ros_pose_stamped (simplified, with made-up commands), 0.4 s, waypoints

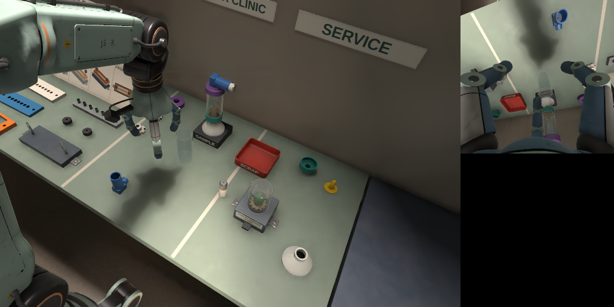R 353 92 1009, 0 1 -100, 61 79 1, 88, tips 0 -54 147, 44 26 147, -44 26 147. Base. Camera 40 -324 1526, 56 36 -75, 61 -79 8
pose: {position: {x: 0.3532, y: 0.0924, z: 1.0092}, orientation: {x: -0.320, y: -0.947, z: -0.004, w: 0.001}}
gripper: {position: 0.0883}
thumb: {thumb_x: 0.0000, thumb_y: -0.0537, thumb_z: 0.1467}
index: {index_x: 0.0445, index_y: 0.0257, index_z: 0.1468}
middle: {middle_x: -0.0445, middle_y: 0.0257, middle_z: 0.1468}
base: {forward: 0.0000, left: 0.0000, turn_left: 0.000}

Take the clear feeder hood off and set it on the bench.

pose: {position: {x: 0.3796, y: 0.0172, z: 1.0092}, orientation: {x: -0.456, y: -0.890, z: -0.002, w: 0.002}}
gripper: {position: 0.0805}
thumb: {thumb_x: 0.0000, thumb_y: -0.0506, thumb_z: 0.1468}
index: {index_x: 0.0429, index_y: 0.0246, index_z: 0.1465}
middle: {middle_x: -0.0429, middle_y: 0.0246, middle_z: 0.1465}
base: {forward: -0.0002, left: -0.0001, turn_left: 0.000}
